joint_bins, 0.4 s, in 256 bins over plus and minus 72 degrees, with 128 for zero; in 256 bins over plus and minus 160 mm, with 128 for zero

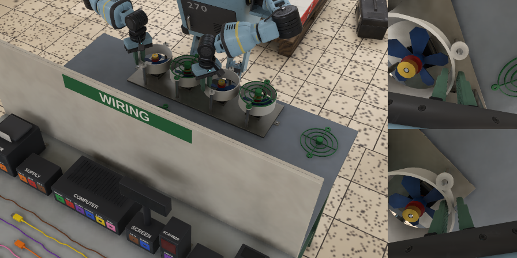R joints 95 46 -78 121 -99 96 21, 407 -185 107, 0 -1 -100, 79 -61 0, 17. L joints 130 31 -120 112 -81 66 124, 437 141 105, 0 0 -100, 76 -65 0, 17. Torso joints 459. Base. Camera 1823 712 1445, -63 -28 -73, -42 91 1

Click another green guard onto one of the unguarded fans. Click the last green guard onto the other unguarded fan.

130 128 130 129 130 130 129 112 130 129 130 128 131 131 127 110 128 128 128 128
